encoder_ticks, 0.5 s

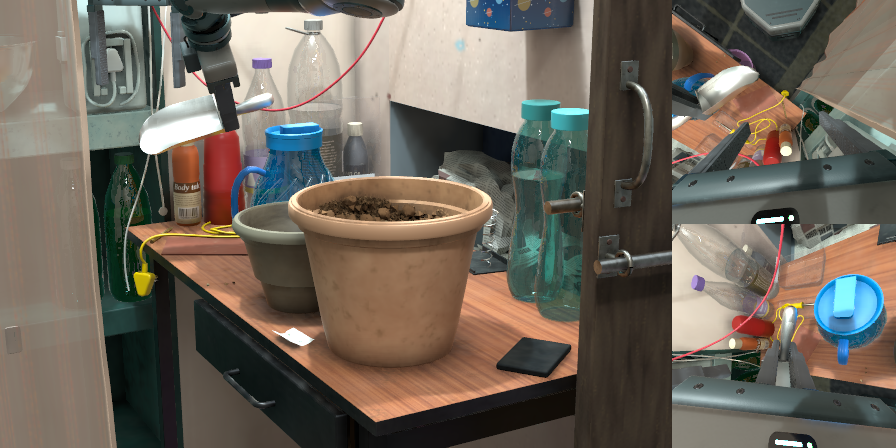R joints 62 54 -80 119 37 -67 -50, 648 -248 227, 59 11 -80, -67 -50 -56, 17. L joints 77 -1 -74 62 71 -97 60, 689 -77 277, 0 0 -100, 0 100 0, 128. Torso joints 779. Camera -933 -936 514, 92 30 -26, 31 -95 -1
2754,2657,1135,3403,2472,1291,1483,17,2923,2033,1202,2748,2852,941,2728,128,779

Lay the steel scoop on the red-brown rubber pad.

2750,2488,1106,3093,2677,1261,1431,0,2922,2033,1202,2748,2851,941,2729,128,780
